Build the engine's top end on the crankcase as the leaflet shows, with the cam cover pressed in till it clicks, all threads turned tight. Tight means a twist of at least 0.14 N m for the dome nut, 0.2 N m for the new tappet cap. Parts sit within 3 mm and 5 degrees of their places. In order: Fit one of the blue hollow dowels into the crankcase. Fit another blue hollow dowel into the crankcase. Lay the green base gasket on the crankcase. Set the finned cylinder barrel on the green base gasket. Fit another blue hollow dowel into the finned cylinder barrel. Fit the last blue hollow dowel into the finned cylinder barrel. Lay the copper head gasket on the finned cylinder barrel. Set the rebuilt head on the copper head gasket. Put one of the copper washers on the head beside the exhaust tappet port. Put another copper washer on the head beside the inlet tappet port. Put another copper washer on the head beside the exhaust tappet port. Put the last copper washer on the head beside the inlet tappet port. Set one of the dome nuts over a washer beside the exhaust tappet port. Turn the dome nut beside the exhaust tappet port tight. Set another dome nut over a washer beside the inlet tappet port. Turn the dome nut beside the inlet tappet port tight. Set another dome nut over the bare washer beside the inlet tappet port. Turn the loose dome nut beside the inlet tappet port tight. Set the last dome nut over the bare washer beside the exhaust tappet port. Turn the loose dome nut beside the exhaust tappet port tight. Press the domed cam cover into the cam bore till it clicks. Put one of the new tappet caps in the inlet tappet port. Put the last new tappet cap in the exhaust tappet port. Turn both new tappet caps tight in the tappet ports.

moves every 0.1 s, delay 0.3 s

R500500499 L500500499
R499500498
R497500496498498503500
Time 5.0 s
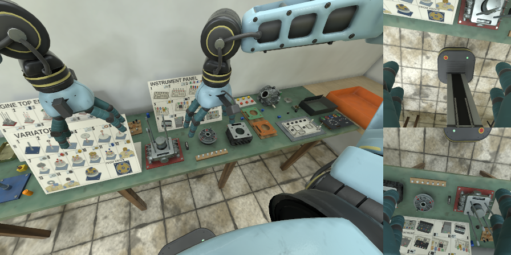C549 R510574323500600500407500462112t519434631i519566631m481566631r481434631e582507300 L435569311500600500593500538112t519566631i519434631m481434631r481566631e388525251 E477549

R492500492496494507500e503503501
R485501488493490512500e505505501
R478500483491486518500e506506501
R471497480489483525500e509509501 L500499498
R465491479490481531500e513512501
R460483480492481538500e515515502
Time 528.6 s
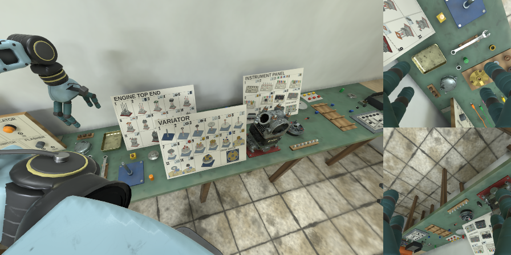C549 R617581266518594529415500553112t519434631i519566631m481566631r481434631e612547176 L397589350500600500472500404088t519552631i519448631m481448631r481552631e387523275 E531549

L497505500
L493511499
L487521499
L482530500
L476542502
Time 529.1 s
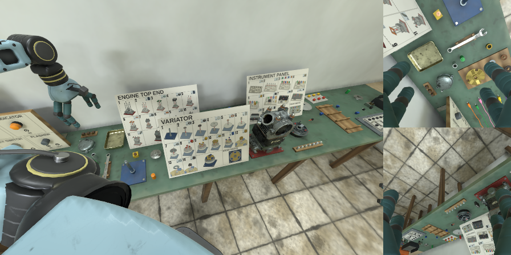C549 R617581266518594529415500553112t519434631i519566631m481566631r481434631e611547175 L397590350500600500472500404088t519552631i519448631m481448631r481552631e386523274 E531549

L471551503
L467557503500501500500
L467557502
L470551501
L475542501
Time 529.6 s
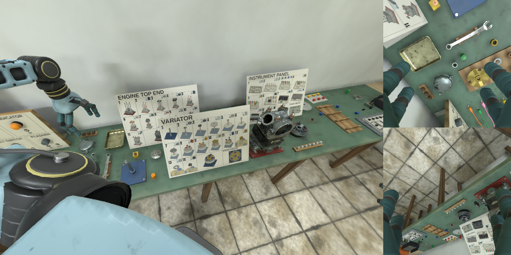C549 R617581266518594529415500553112t519434631i519566631m481566631r481434631e611547176 L388605351500600500472500404088t519552631i519448631m481448631r481552631e385527278 E531549

L482531500
L488520500
L494510499
hold
L500500499
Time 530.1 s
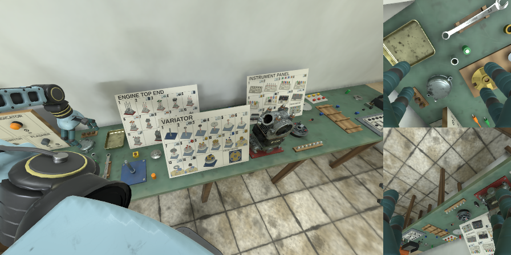C549 R617581266518594529415500553112t519434631i519566631m481566631r481434631e611547176 L376626352501600499471499404088t519552631i519448631m481448631r481552631e385535285 E531549

hold
hold
hold
L500494499
L500488499
L500481498
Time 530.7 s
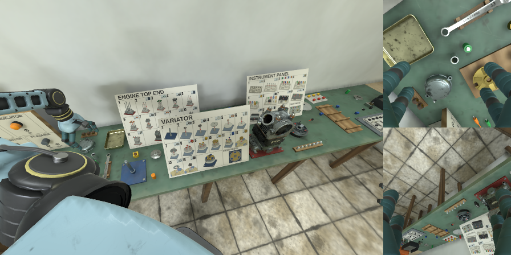C549 R617581266518594529415500553112t519434631i519566631m481566631r481434631e611547176 L375629352500600500471500404088t519552631i519448631m481448631r481552631e385536287 E531549

L499476498
L499474498
L500473498
L500477499
L500482499
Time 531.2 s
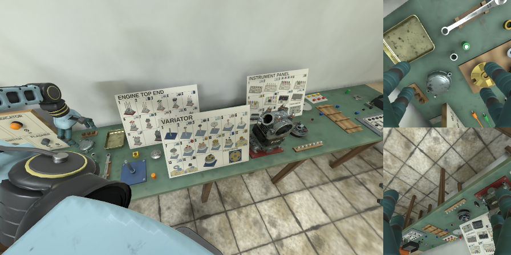C549 R617581266518594529415500553112t519434631i519566631m481566631r481434631e611547176 L374622352500600500471500404088t519552631i519448631m481448631r481552631e385534284 E531549

L500489499
hold
hold
hold
B499501500
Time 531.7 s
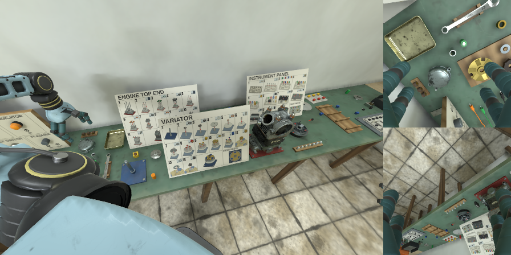C549 R617581266518594529415500553112t519434631i519566631m481566631r481434631e611547176 L374614352500600500471500404088t519552631i519448631m481448631r481552631e385531281 E531549

B494506500
B485516499
L497500498501500500500 B474527498
L493502498 B466536498
B462540498
B463540498
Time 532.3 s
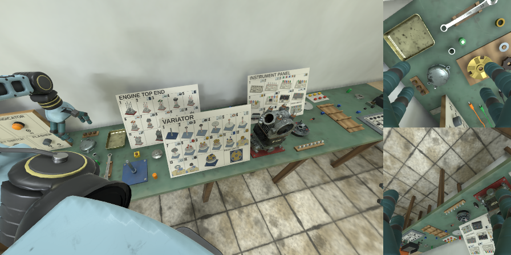C549 R617582266517594529415499553112t519434631i519566631m481566631r481434631e608547175 L373613351499600500471500404088t519552631i519448631m481448631r481552631e382531281 E531549

B467535498
B475526499
B485515499
hold
hold
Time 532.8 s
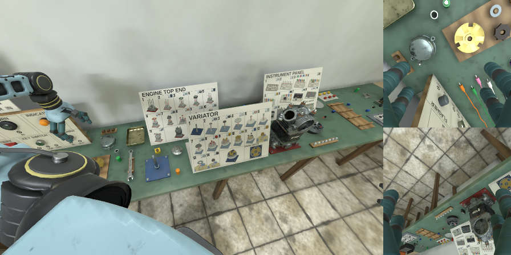C549 R618580266518594529415500553112t519434631i519566631m481566631r481434631e613547176 L375615352500600501471501404088t519552631i519448631m481448631r481552631e387531281 E531549

hold
hold
hold
hold
hold
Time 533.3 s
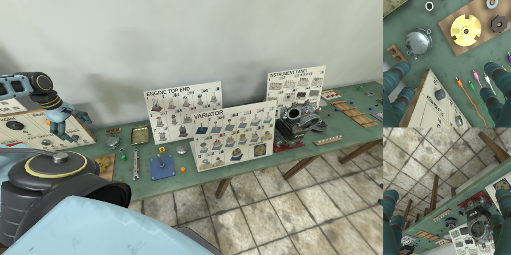C549 R617581266517594529415499553112t519434631i519566631m481566631r481434631e610548176 L374614352499600501471500404088t519552631i519448631m481448631r481552631e384531281 E531549

hold
hold
hold
hold
hold
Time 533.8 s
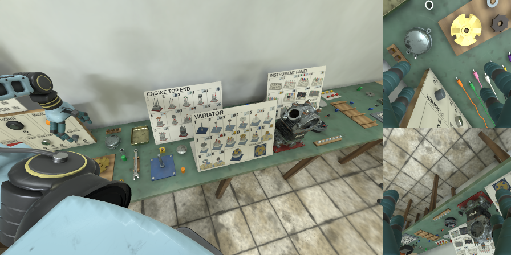C549 R617581266518594529415500553112t519434631i519566631m481566631r481434631e611547176 L374614352500600500471500404088t519552631i519448631m481448631r481552631e385531281 E531549

L501504502500502500500
L503509506500503500500
L506518512500506500500
L509527517500509500500
L512538523500513500500
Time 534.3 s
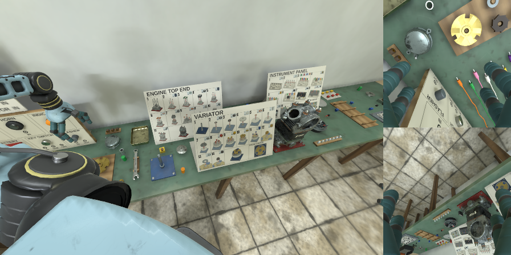C549 R617581266518594529415500553112t519434631i519566631m481566631r481434631e611547176 L374615352500600500471500404088t519552631i519448631m481448631r481552631e385531281 E531549

L514546528500516500500
L515551531501517500500
L515552531501517500500
L513547527501515501500
L511539522501513501500
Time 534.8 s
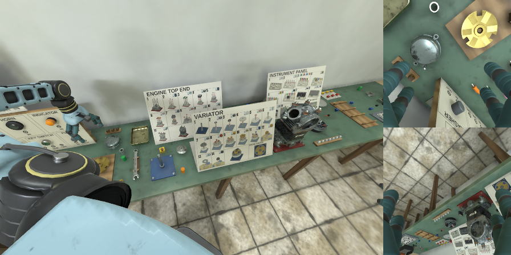C549 R617581266518594529415500553112t519434631i519566631m481566631r481434631e611547176 L378628360500600499456500410088t519552631i519448631m481448631r481552631e386540292 E531549

L508528515501510501500
L505519509501507501500
L502510504
L501504501
hold
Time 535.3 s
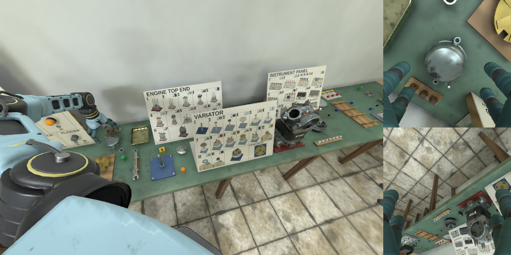C549 R617581266518594529415500553112t519434631i519566631m481566631r481434631e611547175 L384648372501600499438500422088t519552631i519448631m481448631r481552631e392554307 E531549

hold
hold
L499499499500501500500
L499499498500502500500
L498499498500503500500
L498499497501504500500
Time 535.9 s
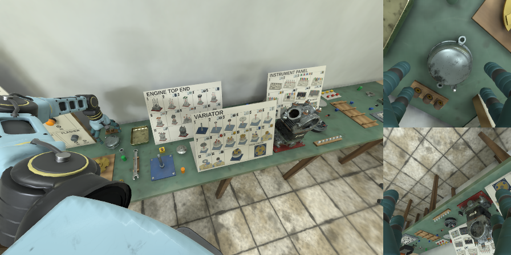C549 R617581266518594529415500553112t519434631i519566631m481566631r481434631e611547175 L385650373500600500435500424088t519552631i519448631m481448631r481552631e394556308 E531549

L497499497501505500500
L497499497500505500500
L497500498500505500500
L498500498500504500500
hold
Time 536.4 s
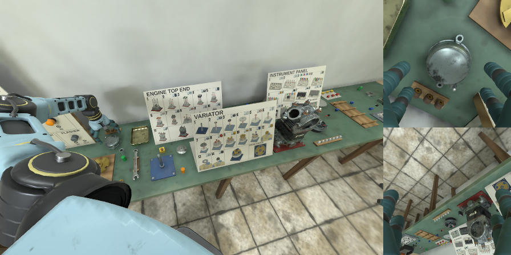C549 R617581266518594529415500553112t519434631i519566631m481566631r481434631e611547175 L384650373500600500431500427088t519552631i519448631m481448631r481552631e393555308 E531549

hold
hold
hold
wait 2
L501499499
hold
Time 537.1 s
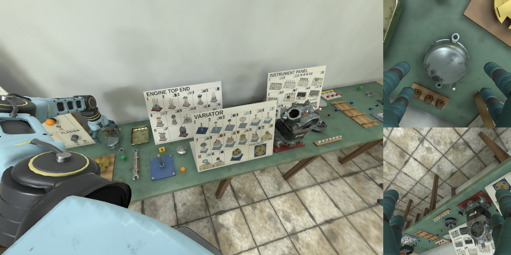C549 R617581266518594529415500553112t519434631i519566631m481566631r481434631e611547175 L383651372500600500428500431088t519552631i519448631m481448631r481552631e393555308 E531549

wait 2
L500504499500501500500
L500510499
L500519499
L500525499500501500500
L500526499
L500523499
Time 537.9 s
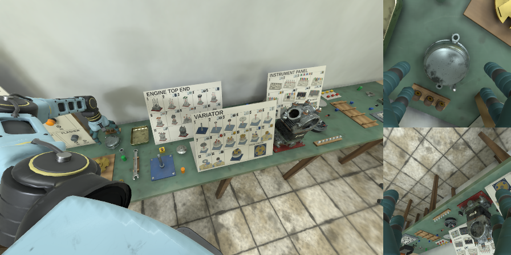C549 R617581266518594529415500553112t519434631i519566631m481566631r481434631e611547176 L383652373500600500427500431088t519552631i519448631m481448631r481552631e394556309 E531549

L500516499
L500510499
L501505499
hold
hold
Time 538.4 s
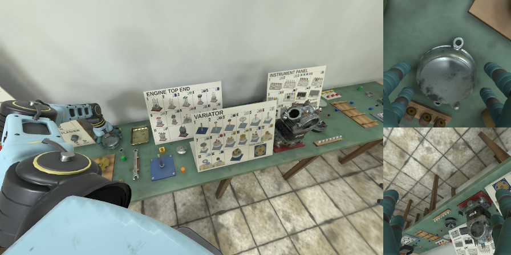C549 R617581266518594529415500553112t519434631i519566631m481566631r481434631e611547175 L383663372500600500427500432088t519552631i519448631m481448631r481552631e398563312 E531549

hold
Lt500494500i500506500m500505500r500494500
Lt500488500i500512500m500511500r500488500
Lt500488500i500512500r500488500
Lt500495500i500505500m500510500r500495500
Lm500501500
